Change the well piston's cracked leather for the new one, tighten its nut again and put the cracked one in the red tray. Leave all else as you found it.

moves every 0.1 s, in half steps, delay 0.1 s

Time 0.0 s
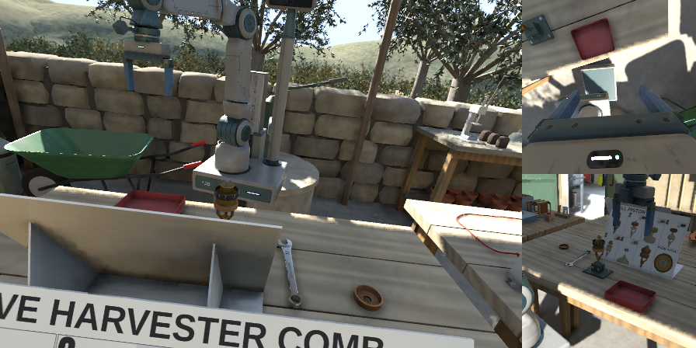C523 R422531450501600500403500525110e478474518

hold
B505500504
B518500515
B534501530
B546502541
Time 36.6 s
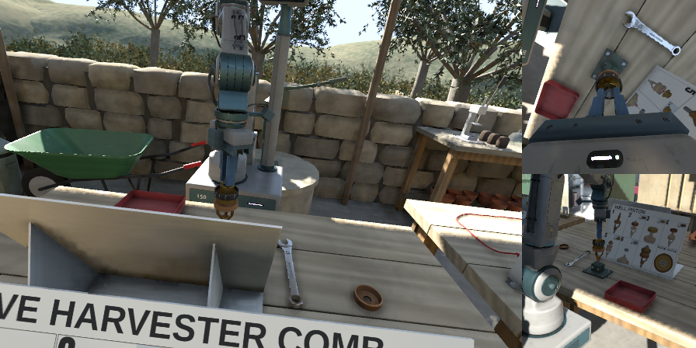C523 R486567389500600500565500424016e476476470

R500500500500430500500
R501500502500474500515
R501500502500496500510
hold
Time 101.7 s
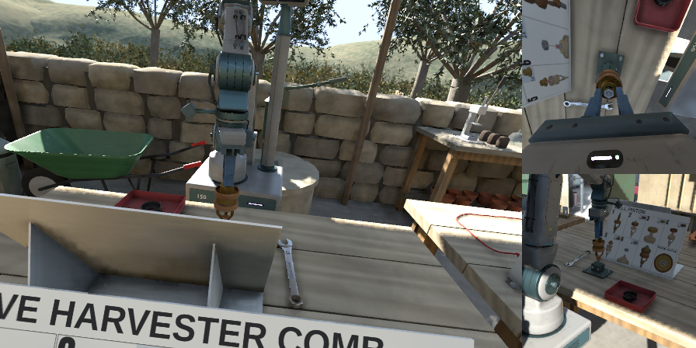C523 R487567389500600500469500595026e478476471

R500500500500382500500
R500500500500380500500
R500500500500380500500
R498500501501380502500
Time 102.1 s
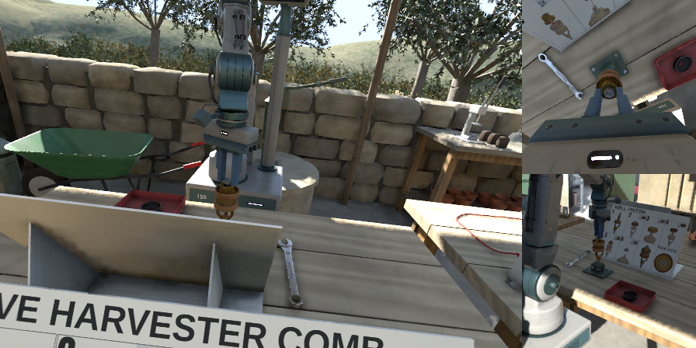C523 R486567389500600500404500527026e477476471

R500500500501380502500
R500500500500380500500
R500500500500380500500e489500500
R500500500500382500500
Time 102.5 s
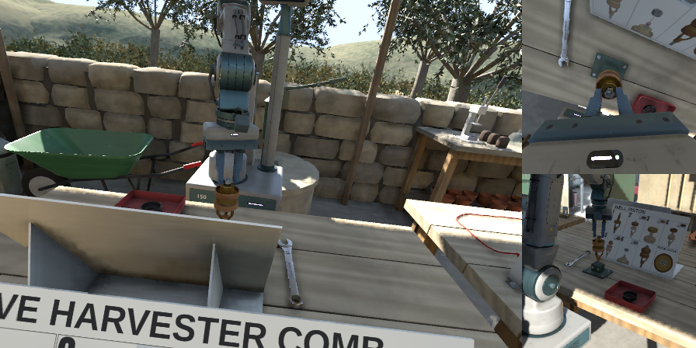C523 R486567389500600500412500453026e477476471

R498500501500382500500
R500500500500380500500
R500500500499380503500
R500500500499380503500
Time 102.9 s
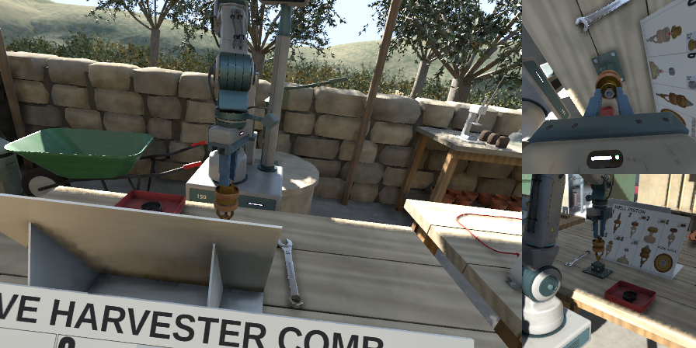C523 R486567389500600500490500401026e475476471

R500500500500380500500
R500500500500380500500
R500500500500380500500
R500500500500390500500
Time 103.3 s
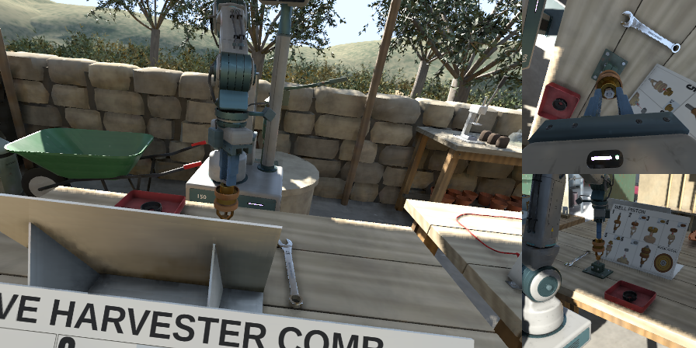C523 R486567389500600500570500429026e474476471

R500500500500430500500
R500500500500472500500
hold
hold
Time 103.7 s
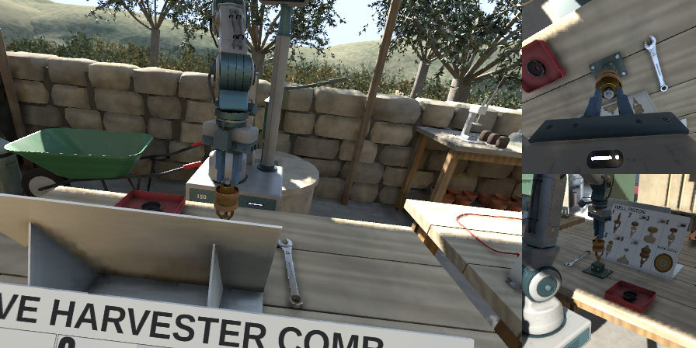C523 R486567389500600500593500464026e474476470

R498500501500502500474
hold
R500500500
hold
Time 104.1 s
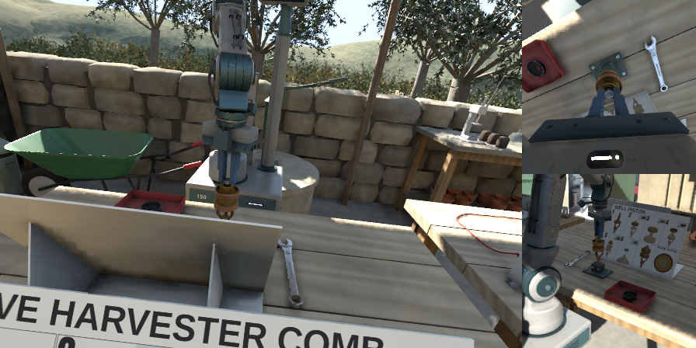C523 R486567389500600500593500463016e474476471

R500500500500508500500
R500500500500548500500
R500500500500592500500
R500500500500614500500
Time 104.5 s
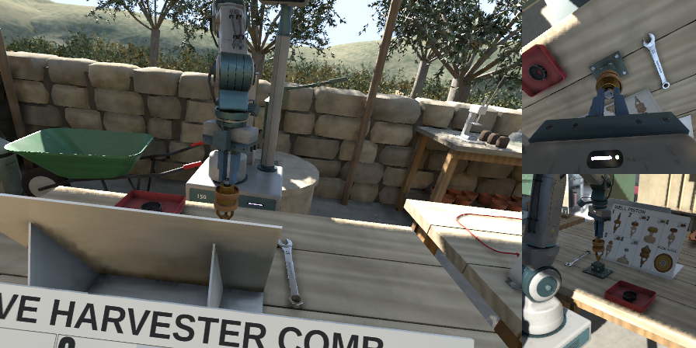C523 R486567389500600500587500451016e474476471

R500500500500618500500
R500500500500620500500
R498500501500620500500
R498500501499620498500
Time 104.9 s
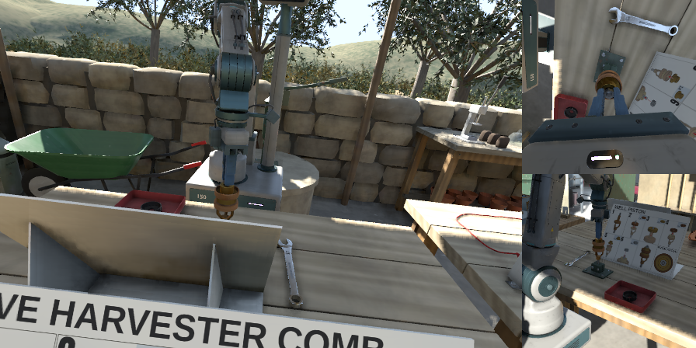C523 R486567389499600500510500400016e475476470

R498500501499620498500
R499500503500620500500
R499500503500620500500
R499500503500620500500
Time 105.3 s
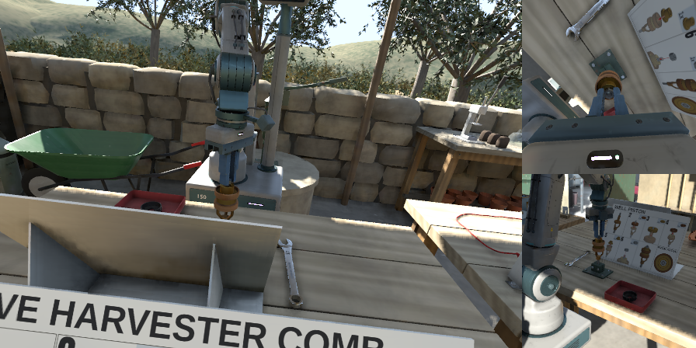C523 R486567389499600500430499429016e476476471

R499500503501620497500
R499500503501620497500
R501500502500618500500
R501500504500618500500
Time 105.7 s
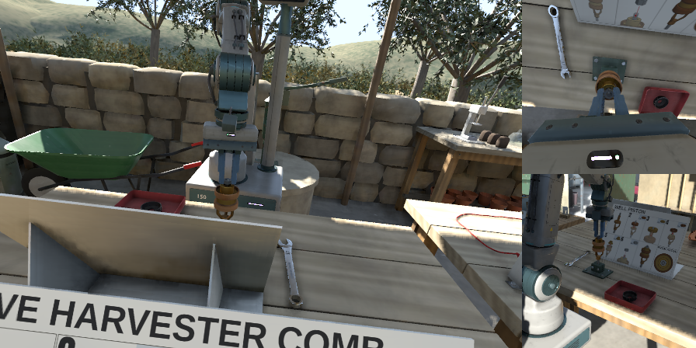C523 R486567389500600500400500497016e477476470

R501500504499620498500
R501500504499620498500
R501500504501620497500
R501500502501620497500
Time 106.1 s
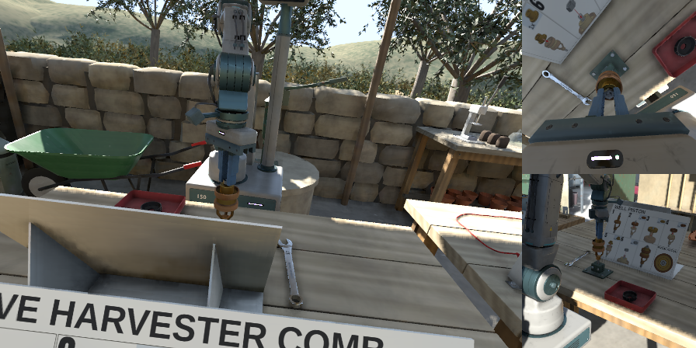C523 R486567389500600500433500575016e478476471

R503500501499620498500
R503500501499618498500
R503500501499618498500
R503500501499620498500
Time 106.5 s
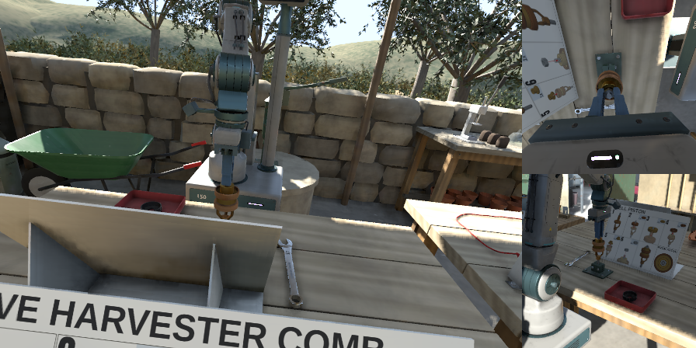C523 R486567389500600500525500597016e478476471

R503500501499612498500
R503500501500572500500
R502500499500528500514
R502500499499504498510
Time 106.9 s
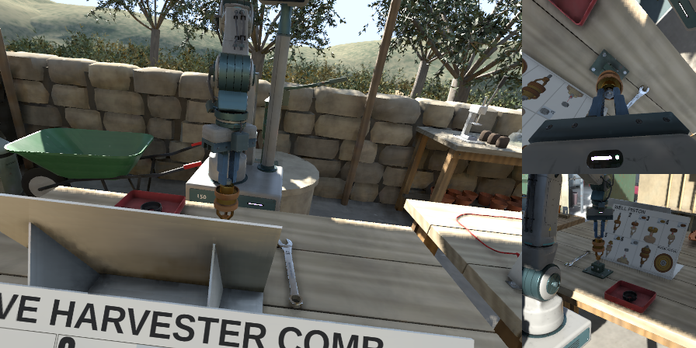C523 R486567389500600500578500562016e479476471

hold
hold
R498498501500492500500
R500500500501452502500
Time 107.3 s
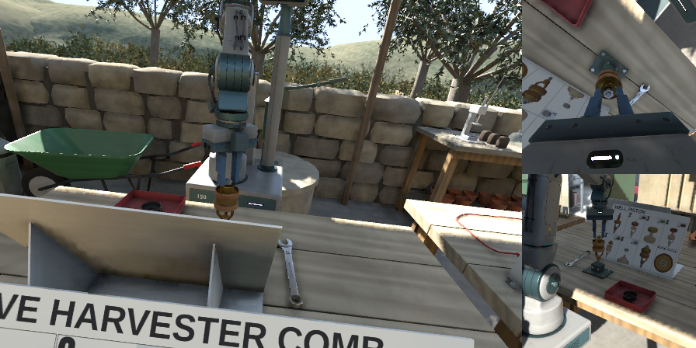C523 R486567389501600500578500563026e479476471

R500500500501408502500
R500500500500384500500
R500500500500380500500
R498500501500380500500
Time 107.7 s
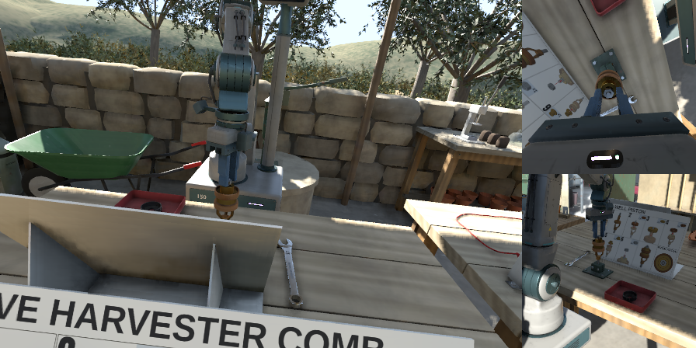C523 R487567389500600500523500597026e478476471

R500500500501380502500
R500500500501380502500
R500500500500380500500
R500500500500382500500
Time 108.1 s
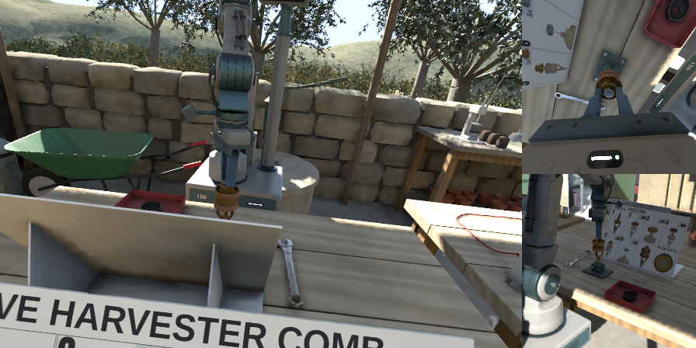C523 R486567389500600500449500586026e478476471

R498500501500382500500
R500500500501380502500
R500500500501380502500
R500500500500380500500
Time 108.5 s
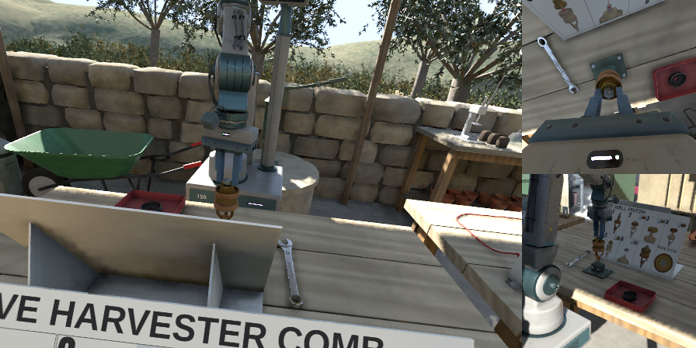C523 R486567389500600500401500517026e477476471

R500500500500380500500
R500500500501380502500
R500500500501380502500
R500500500500380500500
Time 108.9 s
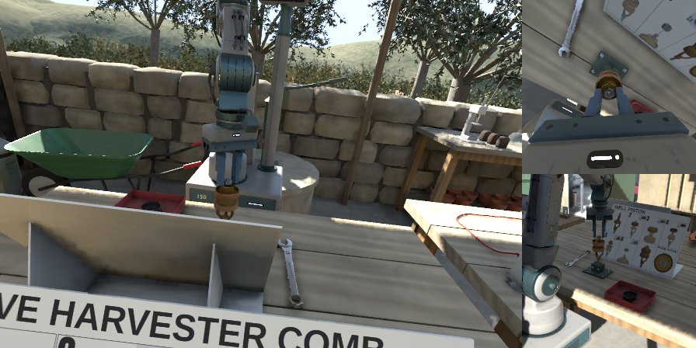C523 R486567389500600500432500427026e476476470

R498500501500382500500
R500500500500382500500
R500500500501380502500
R500500500501380502500e489500500
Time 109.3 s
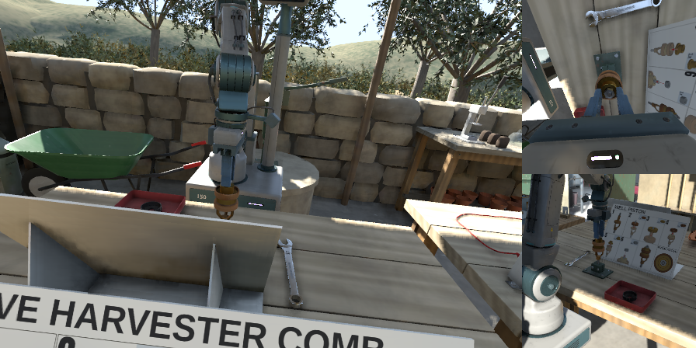C523 R486567389500600500500500400026e476476470

R500498500500380500500
R498498501500380500500
R500500500500388500500
R500500500500430500500
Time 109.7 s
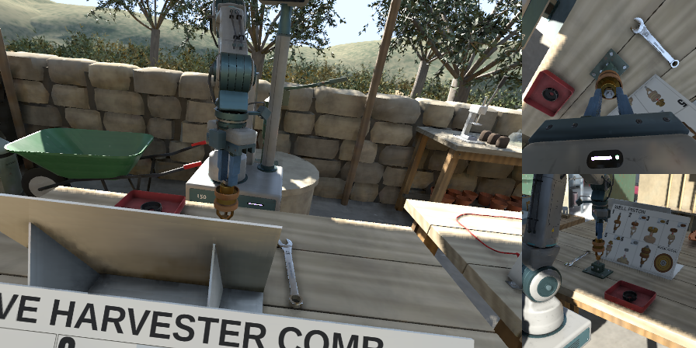C523 R486567389500600500577500437026e474476470

R500500500500474500500
hold
hold
R500500500500500500474
